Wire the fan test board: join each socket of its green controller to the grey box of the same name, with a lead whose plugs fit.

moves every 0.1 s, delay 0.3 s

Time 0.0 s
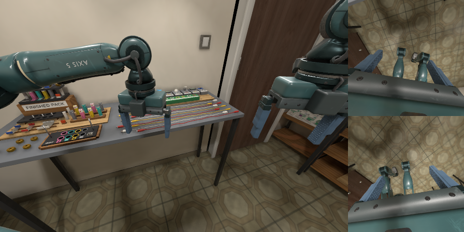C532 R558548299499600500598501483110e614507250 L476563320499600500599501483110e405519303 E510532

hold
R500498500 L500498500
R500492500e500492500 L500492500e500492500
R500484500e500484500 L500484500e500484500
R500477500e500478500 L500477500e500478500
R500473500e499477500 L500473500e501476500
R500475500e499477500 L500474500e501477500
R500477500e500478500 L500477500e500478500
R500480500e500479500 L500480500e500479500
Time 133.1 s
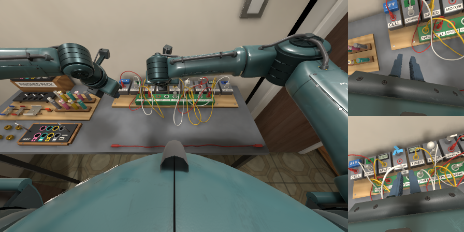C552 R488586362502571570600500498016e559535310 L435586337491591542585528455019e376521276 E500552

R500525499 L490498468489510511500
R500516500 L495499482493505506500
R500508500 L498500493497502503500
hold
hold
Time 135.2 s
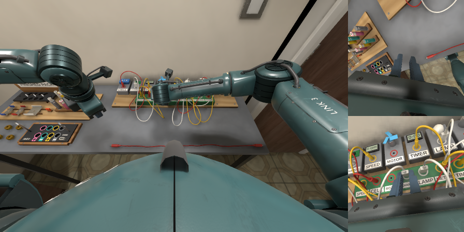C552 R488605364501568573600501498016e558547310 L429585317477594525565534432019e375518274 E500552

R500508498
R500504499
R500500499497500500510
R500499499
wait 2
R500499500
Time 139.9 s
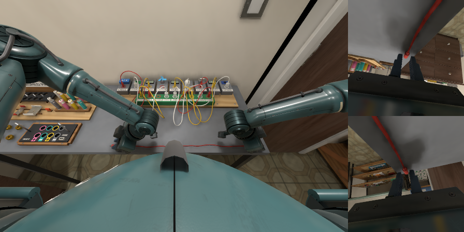C552 R583615300570571499502499600019e605534290 L437617300429571500500500400019e418530308 E500552

hold
R500502500500500500481 L500502501500500499481
hold
hold
hold
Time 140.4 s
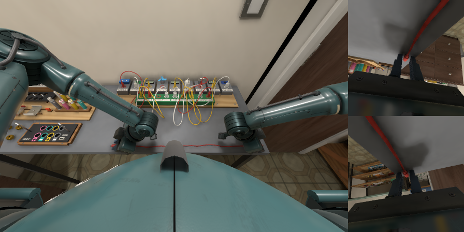C552 R583617300571571499502499600018e605535291 L437618301429570500500500400019e418531308 E500552

hold
hold
hold
hold
hold
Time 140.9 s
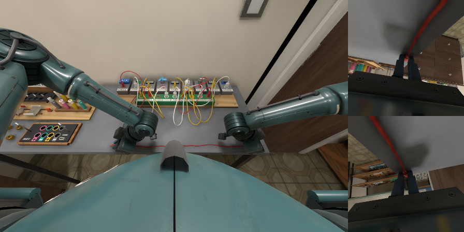C552 R583617299571570499502500600010e605535291 L437618301429571500500500400010e418531309 E500552

hold
R498497503 L500498501
R494491506502501502500 L501493502502499498500
R484480513505505505500 L502486505506495495500
R473472522509509509500 L502482508509491491500
R464468531513513513500 L500481512513487487500
R459468536515515515500 L499481514515485484500
R455470539516516516500e488485508 L498481515516484483500
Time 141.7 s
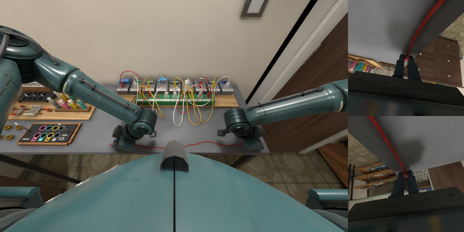C552 R579611303567574499506495600010e605531291 L437614302433574501504505400010e413527306 E500552

R454474539516515516500e485487510 L498482515516484484500
R454476540516515516500e482488511 L497482515516484484500
R454477540516515517500 L497483514516484484500
R453477539516515517500 L497486515516484483500
R453479539516516517500 L498490516516484483500
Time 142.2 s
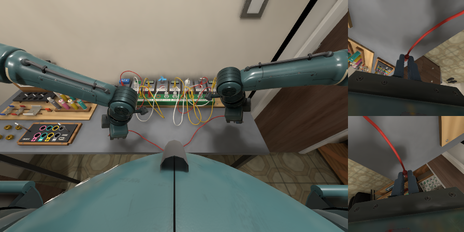C552 R557596322546589507536475590010e598525295 L437604309455589508535526410010e394519294 E500552

R453485539516516516500 L498494518516484483500e475504474
R453491539516515516500 L498496519516484484500
R453494539517515516500 L498497519516484484500
R453496539517515517500e473504512 L497498519517484483500
R452498539516515517500 L497498518517484483500
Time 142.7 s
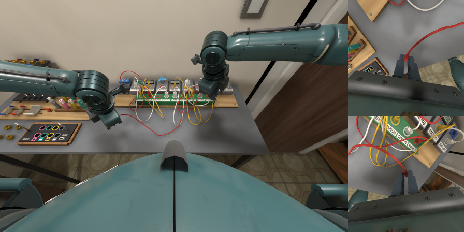C552 R532585343523595523568467566010e587524301 L436598318479595525568532434010e379521281 E500552

R452498539516515516500 L497498518516484483500
R452498538517515516500 L498498518516484484500
R452498538517515516500 L498498518516484484500
R452499537517515517500e462512507 L498499516517484483500
R454500536517515516500e458511505 L497500515516484484500
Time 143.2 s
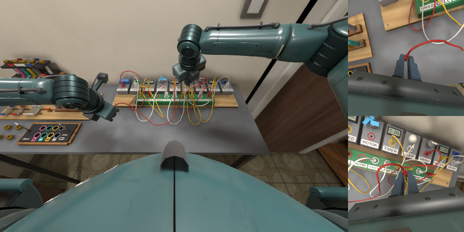C552 R508583363506589546591476535010e571528308 L434597327496588548591523466010e371528270 E500552

R460504531515513514500 L498499513513487487500
R468510525512510511500 L499499510509491491500
R482521515507506506500 L499500505505496495500
R493529506503502502500
R499532501
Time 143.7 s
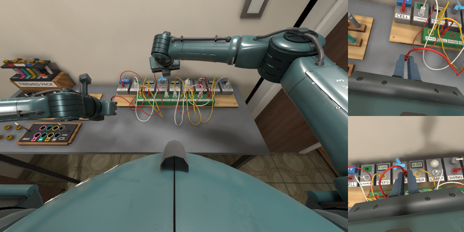C552 R485583381499574568600497506010e551535310 L433596335502573569600503495010e368534265 E500552

R501531500
R501524499
R500515499
hold
R500502500
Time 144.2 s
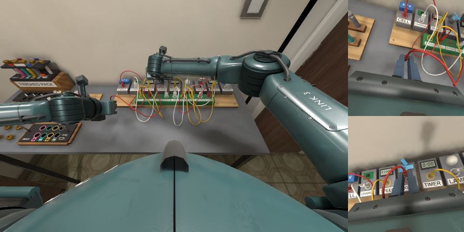C552 R482598384499571571600500502010e547544309 L433596336502571571600500497010e368535265 E500552

hold
hold
R499503499e498498500
R498505498499500500500
R498506499 L500500500
R499507499
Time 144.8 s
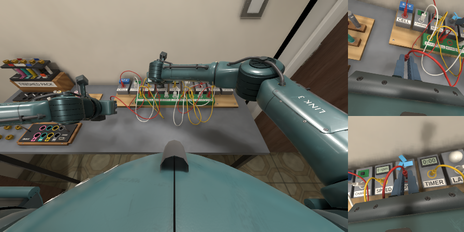C552 R482600384499571571600500502010e546545309 L433596336502571571600500497010e368534265 E500552

R500509499
R500510499
R500512499
R500515499
R500517499
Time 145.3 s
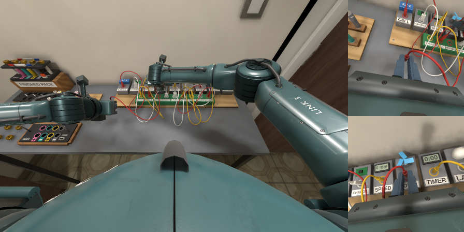C552 R481603383499571571600500502010e545546309 L433596336502571571600500497010e368535265 E500552

R500518498
hold
R500515498
hold
hold
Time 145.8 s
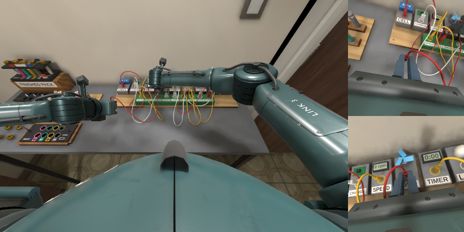C552 R481605384499569572600500502010e545548309 L433596336502570571600500497010e368535265 E500552

R500511498
R500508499
R500504499
R500500499497500500510
hold
R500499500 L500499500500499500500
hold
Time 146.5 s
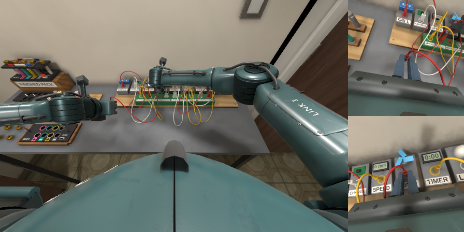C552 R481605383499571571600500502013e545548309 L433596336502571571600500497010e368535265 E500552

R500499500
R500495497 L500501500
R500490494
R501482489e507485503
R501475484 L501500500
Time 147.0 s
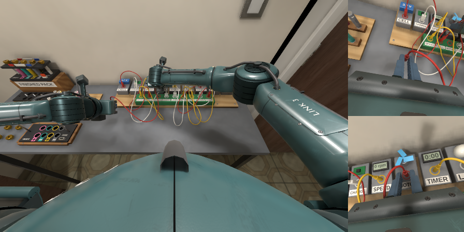C552 R481604383499571570600500502020e546547309 L433596336502571571600500498010e368535265 E500552

R503469476 L504497502
R509469470499499499500 L509494506
R525477467496496496500 L520487514
R540487466493494493500e545480497 L531480520e522485537
R552495466490491490500e550480493 L538476524e528481542
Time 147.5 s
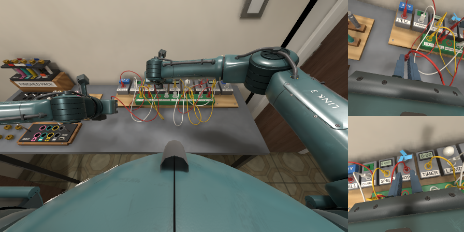C552 R483591372498572570600500503020e553538310 L435595337502571571600500498010e369534267 E500552

R557497467488489488500 L541476526e531482541
R559498467487488487500 L543482527e536485540
R559499467487488486500 L544488528
R558499467486488486500 L545493529
R558498467486489486500 L544496528
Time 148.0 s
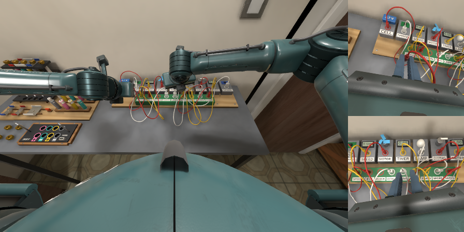C552 R508587355501582557597485520020e579529306 L454585349502571571600500498010e384526287 E500552

R558498467487489487500 L539503525
R559498467487488487500e540490471 L531509520e532503518
R559499467487488486500e537491469 L518519511
R557498467487488486500 L507526504
R552498470487489487500 L501532501
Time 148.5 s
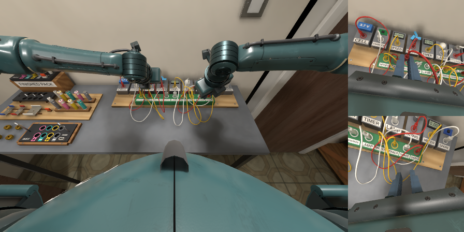C552 R537586337511592538585471545020e601524292 L474584362501571571600500498010e404526302 E500552

R545498475489491489500 L499532500
R530500484493494493500 L499526500
R515500492 L500518500
L500510500
R501500500499500499500
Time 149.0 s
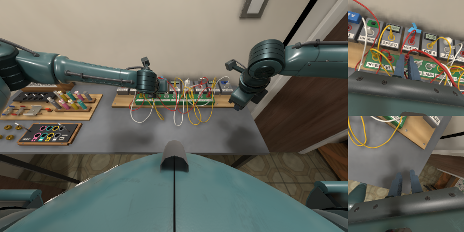C552 R561585323523594524569467564020e615523278 L476599363502571571600500498010e408534305 E500552

hold
hold
hold
hold
hold
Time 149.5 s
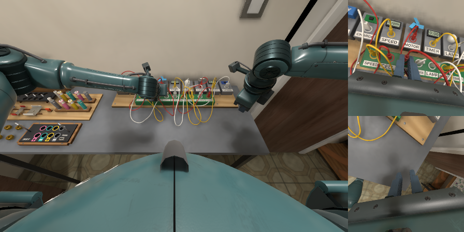C552 R562585323524594523568467565020e615523278 L476602363502571571600500498010e408536305 E500552

L500502501
L501504501499500499500
L501506501
L501506501
L500507500
L500509499
L500512499e502502501
L500515499e502503501
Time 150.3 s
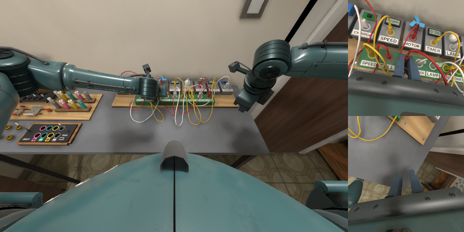C552 R562585323524594523568467565020e615523278 L477604364502571570600499498010e409538305 E500552

L500516498e503507501
L500517498
L500514498
hold
hold
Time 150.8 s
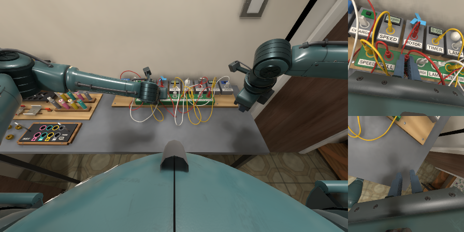C552 R562585323524594523568466565020e615523278 L477606364502569572600499498010e409539306 E500552

L500511499
L500507499
L500503499
L500500499497501500510
L500499499
hold
